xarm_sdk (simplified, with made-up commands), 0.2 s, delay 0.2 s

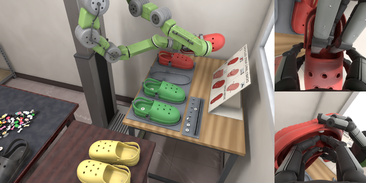R 534 180 252, 88 43 -19, 47 -73 49, 0, tips 18 -7 146, 18 6 146, -18 14 147, -18 -13 147. L 561 182 253, -14 89 -44, -26 39 88, 111, tips 18 74 145, 18 -53 152, -18 -44 148, -18 63 144. Base. Camera 615 -1040 898, -28 70 -66, 94 35 -3
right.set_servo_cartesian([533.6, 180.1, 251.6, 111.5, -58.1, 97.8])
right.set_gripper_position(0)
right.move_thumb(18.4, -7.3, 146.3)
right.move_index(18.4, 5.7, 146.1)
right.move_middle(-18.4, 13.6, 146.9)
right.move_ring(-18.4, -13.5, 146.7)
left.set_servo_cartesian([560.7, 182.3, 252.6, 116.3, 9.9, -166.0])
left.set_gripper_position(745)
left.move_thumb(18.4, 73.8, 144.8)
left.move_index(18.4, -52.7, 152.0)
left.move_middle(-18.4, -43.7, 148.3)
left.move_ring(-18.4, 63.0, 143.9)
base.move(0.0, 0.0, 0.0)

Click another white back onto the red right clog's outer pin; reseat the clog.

right.set_servo_cartesian([538.3, 181.4, 247.7, 111.5, -58.2, 97.8])
right.move_thumb(18.4, -4.7, 145.0)
right.move_index(18.4, 1.7, 144.1)
right.move_middle(-18.4, 7.4, 144.2)
right.move_ring(-18.4, -7.5, 144.5)
left.set_servo_cartesian([560.5, 182.0, 253.0, 116.2, 9.9, -166.0])
left.set_gripper_position(641)
left.move_thumb(18.4, 21.9, 147.8)
left.move_index(19.4, 24.4, 127.1)
left.move_middle(-17.4, 22.3, 119.2)
left.move_ring(-17.4, -13.9, 121.9)
base.move(-0.1, 0.0, 0.0)
